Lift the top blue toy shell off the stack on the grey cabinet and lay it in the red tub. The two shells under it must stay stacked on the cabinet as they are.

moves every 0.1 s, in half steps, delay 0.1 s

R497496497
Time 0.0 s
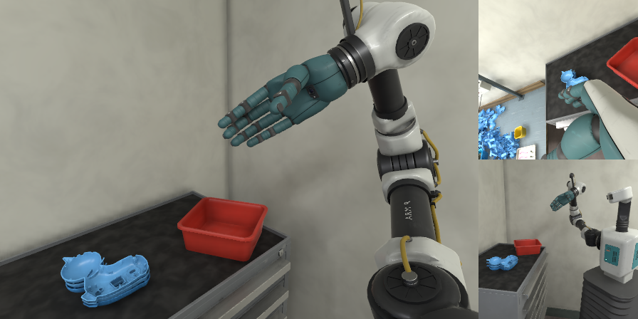C518 R504516344434540436447535577096t515488623i521606624m504606625r487607622l472604602e585548390

Rm500498500
Ri498500500m500481499r500489501l500498501
Ri496500500m500456485r500458494l502476507
Ri495500500m502444462r502436467l506446496
Ri496500500m502457456r503447447l507438468
Rm502480467r502475452l504460454
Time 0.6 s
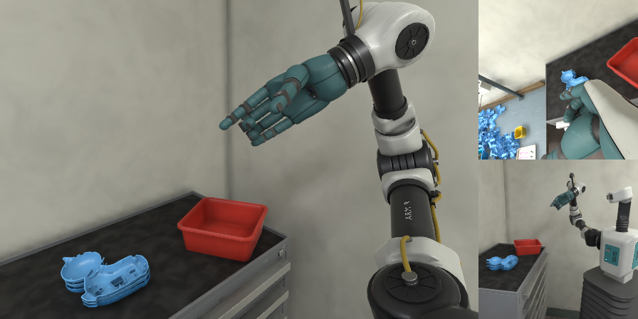C518 R504516344434540436447535577077t515488623i517605624m505554601r488552605l476565607e585548390

Rl502486464
Rm500498493r500500493
Rt500501501i500498501m500500495r500500497l501501493
R495502497489504498500t500512501i500483501
R490508500472512494500i500484501
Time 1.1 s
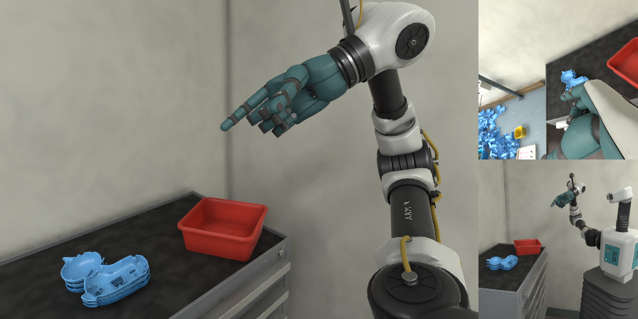C518 R504516344434540436447535577071t515488623i515604624m506543575r490540567l479539561e585548390

R470524505451524485500t500514501i500487500l500500499
R449540510434538474500i500496500
R429554514428550465500t500505498i500495500
R420558517427556461500t500498499i500497500
R416560518430560463500t500511500i500485499m500500499r500500499l501500499
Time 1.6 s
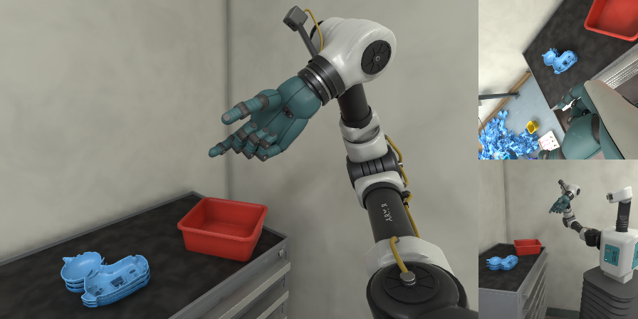C518 R493525347422523442477576561045t515504624i516586625m506544574r490540566l478539559e571553395

R414562520430562465500t500505500i500499500m501500500r500500501l501500500
R413564522433562468500t500516500i500487499m500500499r500500499l501500499
R409566523435564470500t499500500i500506500m500500501r500500501l500500501
R410568521436564474500t500498500
R412570520437564476500
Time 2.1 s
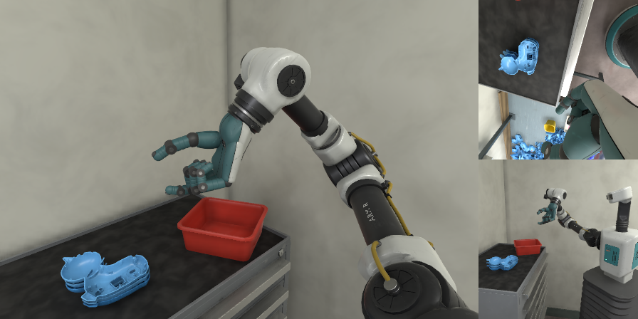C518 R471541355406523476522597508032t515514624i515578625m506544574r490540566l479539559e561552396

R414574520438564480500
R413576522438564482500
R415578524439564485500
R418580525438566488500
R420582525438568490500
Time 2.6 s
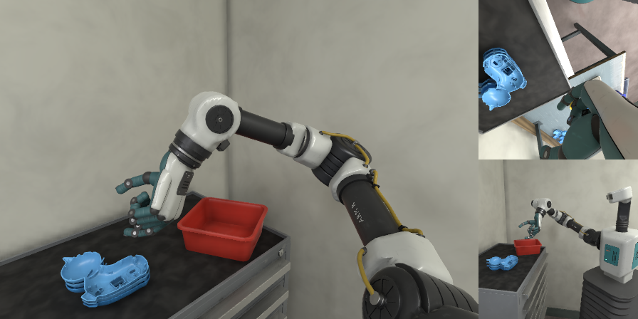C518 R451562362407535513523581446039t515510624i515584625m506544575r490540566l479539560e554548396

R422582526437568492500
R424580528437568494500
R425580532437568496500
R432574532442568497500
R439570531444566497500
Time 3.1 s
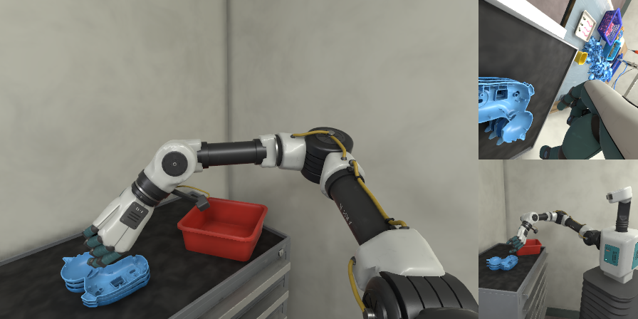C518 R433584371426556538484540410039t515510624i515584625m506544575r490540566l479539560e545544394

R452554522454556494500
R468538514465540492500
R482518504480524492500
hold
hold
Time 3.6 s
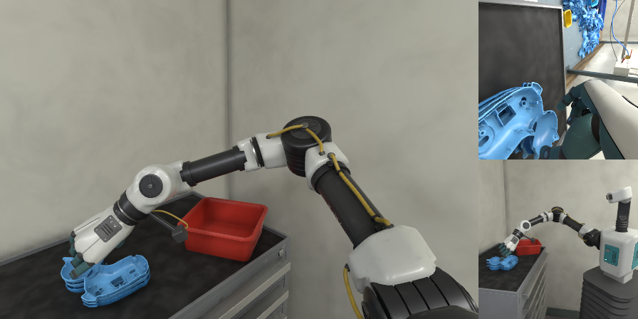C518 R424597376446573542452515413039t515510624i515584625m506544575r490540566l479539560e535538390

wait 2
R501496498
hold
R502504500
R502514501
R501524504
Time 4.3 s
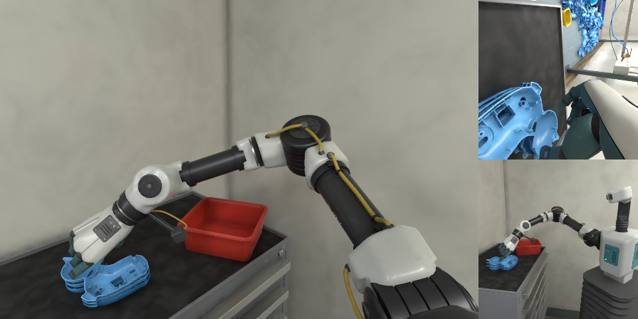C518 R424597376445572542452515413039t515510624i515584625m506544575r490540566l479539560e535538390

R499528504
R499524504
R500520502t500502500i500498500
R500512502t500506500i500494500
R502508500
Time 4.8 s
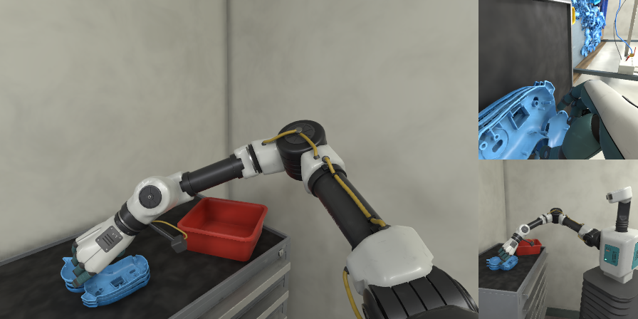C518 R423603377446572542452515413039t515510624i515583625m506544575r490540566l479539560e533541391

Ri500495500
Rt500503500i500496500
R501496498t500503500i500496500
Rt500503500i500496500
Rt500504500i500496500
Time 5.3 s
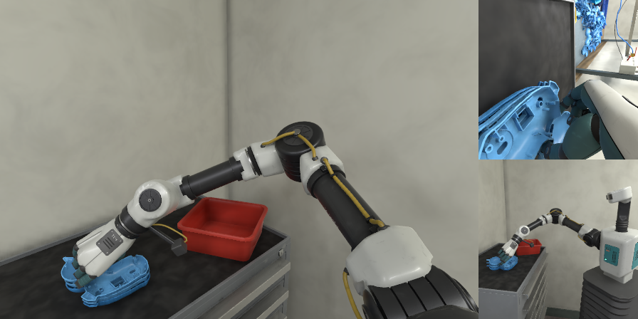C518 R423605377445572542452515413028t515516624i515576625m506544575r490540566l479539560e533541391

Rt500504500i500496500
Rt500501500i499500500
Rt500505499i500495499m500500499r500500499l500500499
Rt500511498i501490498m500500497r500500497l501500497
Rt501514497i502486497
Rm500500497r500500497
Rt501514498i501486498m500500497r500500497l501500497
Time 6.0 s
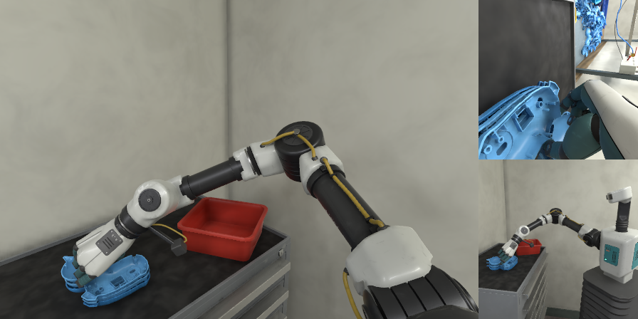C518 R423605378445572542452515413023t515520624i515572625m506544572r490540564l479539558e533541391

Rt501513498m500500497
R505494497m500500497r500500497
R507492494m500500497r500500497l500500498
hold
Rm500500497r500501497l500500498
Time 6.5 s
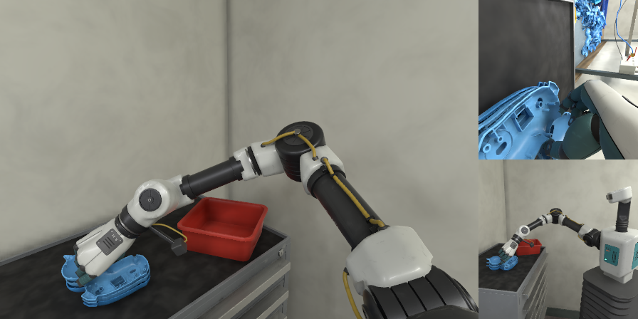C518 R423605377445572542452515413023t515520624i515572625m506544568r490540560l479539554e533541391

hold
Ri502487497m500500497l500501498
hold
R503492497m500501498r500501499
R503486495
R504476493r500502499l500501499
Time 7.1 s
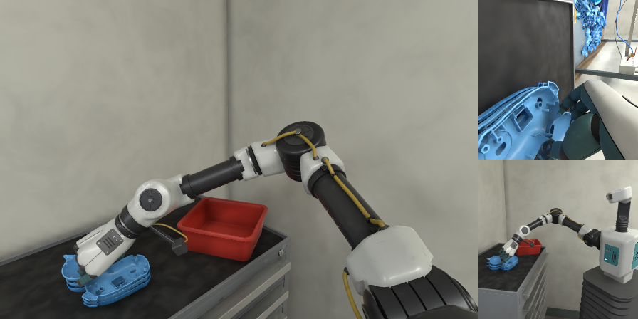C518 R424604377445572542452515413023t515520624i515571625m506544563r490541557l478540552e533541391

R506468490
R508458490
R509452488
R509454488
R507462488
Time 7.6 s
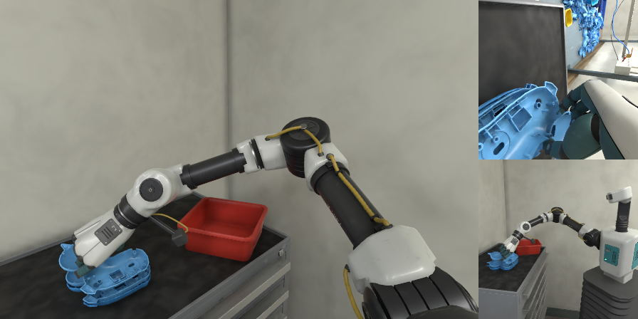C518 R424597376445572542452514413022t515520624i515571625m506545563r490542556l478541551e535539390

R504476493
hold
hold
hold
R503496497
R503494497504498499500
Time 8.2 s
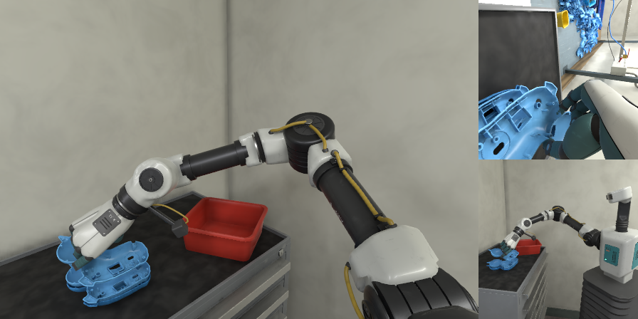C518 R425592374445572542452515413022t515520624i515571625m506545563r490542556l478541551e536536390

R506486499516488498500
R511480504528476498500
R521476511544462494500
R531476517551452490500
R539476526556446485500
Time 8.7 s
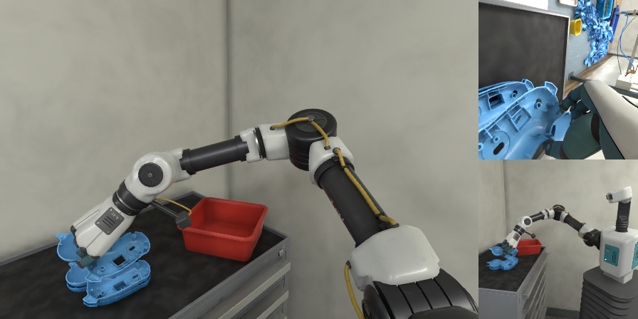C518 R427590376441566546465531411022t515520624i515571625m506545563r490542556l478541551e537534389

R544478529553446481500
R547478534553444479500
R547480536553444479500
R546480541550442478500
R545480545548442478500
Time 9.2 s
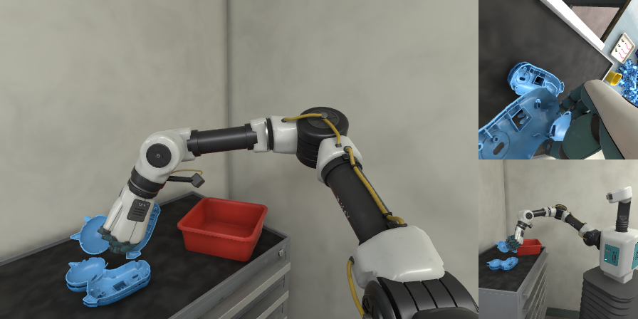C518 R436585383428555542512570429022t515520624i515571625m506545563r490542556l478541551e541534390

R546480547547440475500
R546482547546442475500
R546480549545442471500
R547482551542440470500
R547482551539440466500
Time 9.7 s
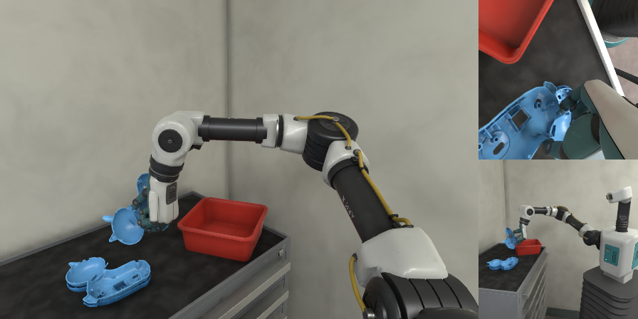C518 R447581394422557525552582477022t515520624i515571625m506545563r490542556l478541551e546536391

R547484551537440465500
R549486552535440463500
R550488554532440462500
R550490554527442459500
R551492552524442455500
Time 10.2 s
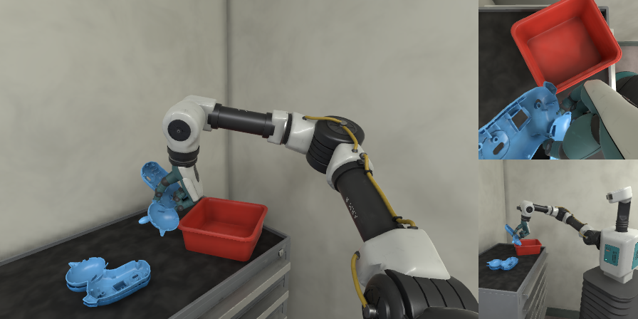C518 R459578407433574506571562533022t515520624i515571625m506545563r490542556l478541551e549539393

R551494552522442452500
R551496552519444448500
R551498552514446447500
R553502551510448444500
R553506549505450443500
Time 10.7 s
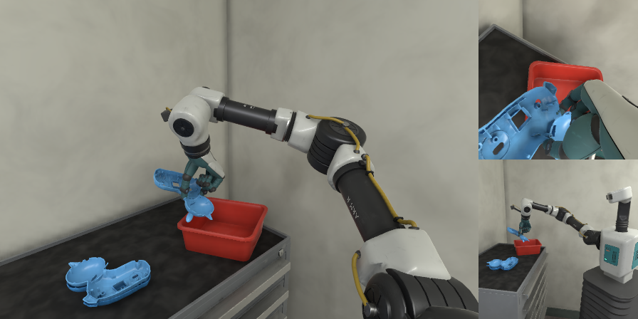C518 R472579420468595495562525574022t515520624i515571625m506545563r490542556l478541551e549539393

R550508548502450440500
R547510544500452438500
R543514541498454437500
R537520535494460440500
R529522526492468447500
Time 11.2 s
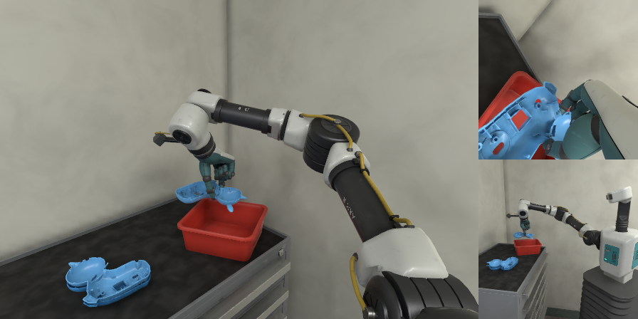C518 R486582432521598492533501595022t515520624i515571625m506545563r490542556l478541551e546537392

R520524514492478459500
R511520504495486470500
R506510499496492484500
hold
hold
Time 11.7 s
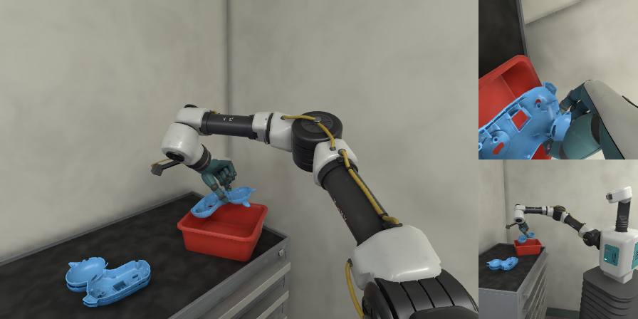C518 R492587436553585493515499599022t515520624i515571625m506545563r490542556l478541551e539536390

R503498497
R503508497502500500500
R501522498501500496500
R501542496501500494500
R501554496500502492500
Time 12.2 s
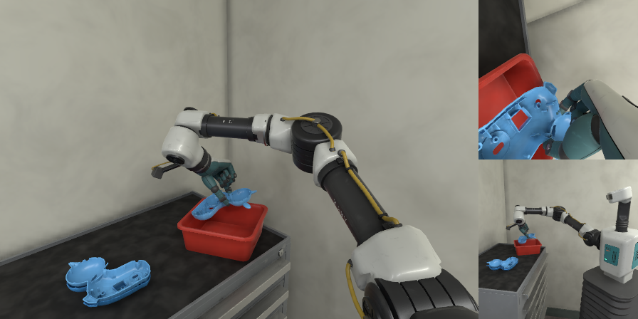C518 R492589436553584494514498599022t515520624i515571625m506545563r490542556l478541551e538537390

R501564496
R501562498500500498500
R503552497
R503538497
R503526497
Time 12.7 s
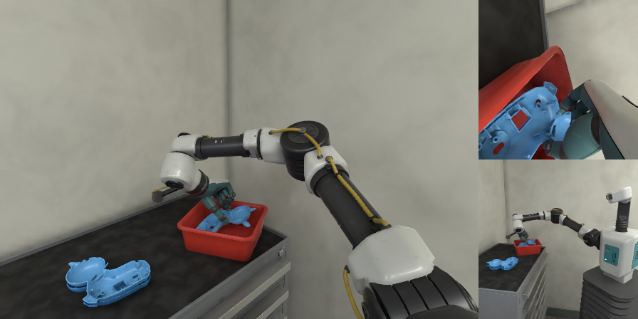C518 R492604435557582493515498599022t515520624i515571625m506545563r490542556l478541551e535542392

R501520498
R501518498
R501516498
R503510497
R503506497
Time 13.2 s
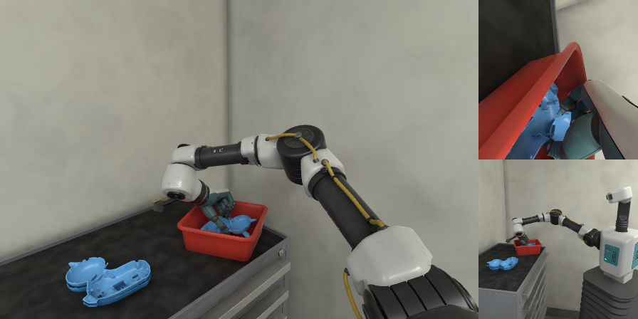C518 R492610435556582493515498599022t515520624i516571625m506545563r490542556l478541551e534543392

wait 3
Rt501510498i501491498
Rt500503500i500497500
Rt500499500i500501500
Rt500497500i500503500
Rt500495500i500505500
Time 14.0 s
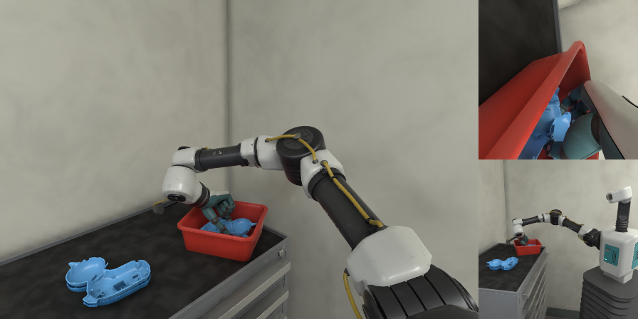C518 R492611435556582493515498599024t514520624i515572625m506545563r490542556l478541551e534544392

Rt501492500i500508500m500499505r500500503l500500503
Rt501492500i500507500m500498507r500499504l500499503
Rt501493500m500499509r500498507l501498506
Rm500500506r499499504l500499503
Rt500501500m500501504r499500504
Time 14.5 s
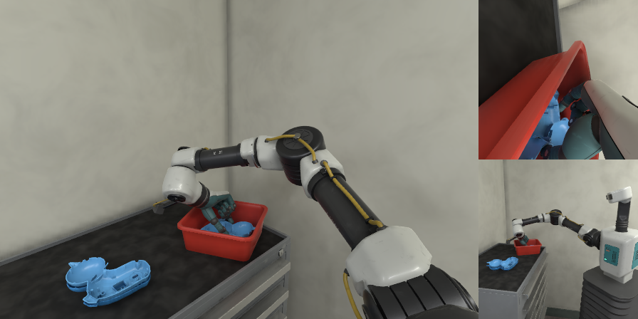C518 R492611435556582493515498599036t515511624i515581625m506543569r491541560l478540554e533544392

Rt500503500m500500502r500500502l500500502
R503488497m500500502r500500502
R503478497r500500502
R503462497r500500502l501500502
R503446497
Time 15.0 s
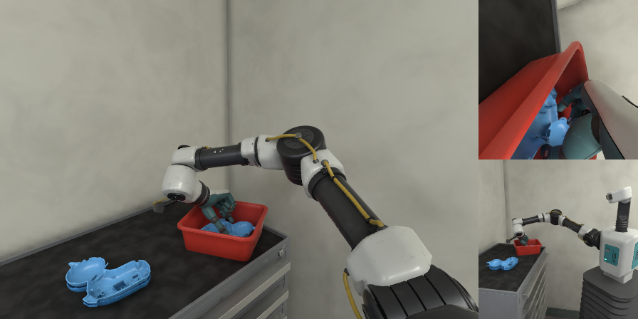C518 R492610435556582493515498599035t515512624i515581625m506543574r490541565l478540558e534544392

R501426498r500499501
R501410498t500494500i500506500
R503402497t500493500i500507500
R503400497
R503410497
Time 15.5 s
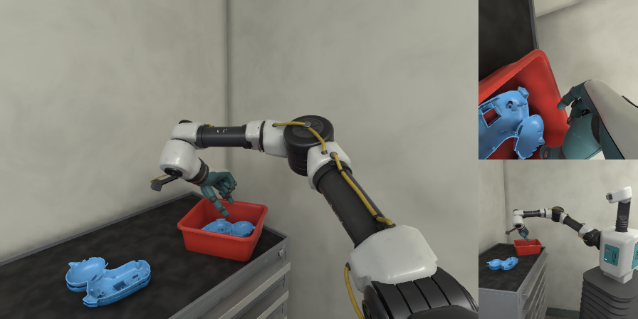C518 R492593435556582493514498599041t515508624i515586625m506543574r490540566l479540559e536537390

R501426498
R501448498
R501466498
hold
R503492497
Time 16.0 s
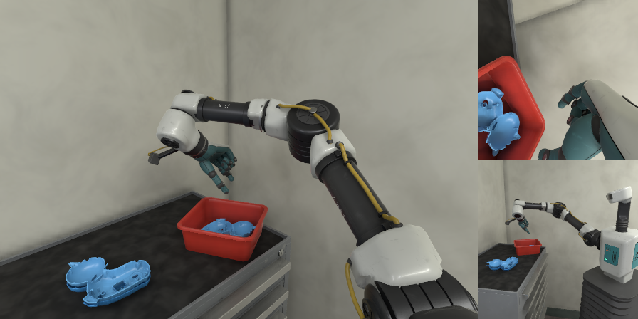C518 R492577435556582493515498599045t515505624i515588625m506543574r490540566l479540559e536530386

hold
hold
hold
hold
hold
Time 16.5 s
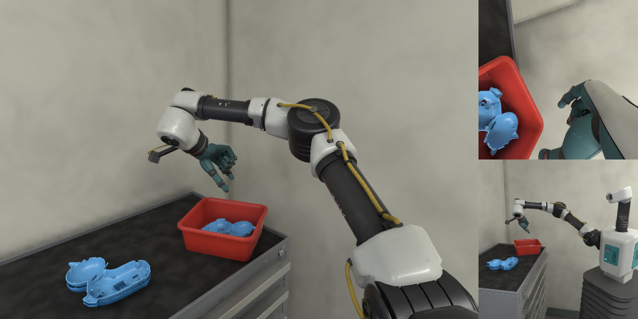C518 R492576435556582493515498599045t515505624i515588625m506543574r490540566l479540559e536529386

hold
hold
hold
hold
hold
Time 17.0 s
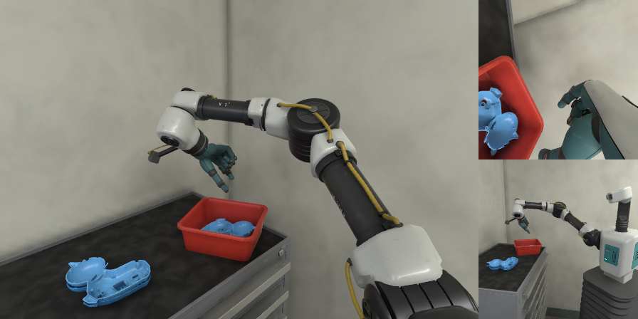C518 R492576435556582493515498599045t515505624i515588625m506543574r490540566l479540559e536529386

done
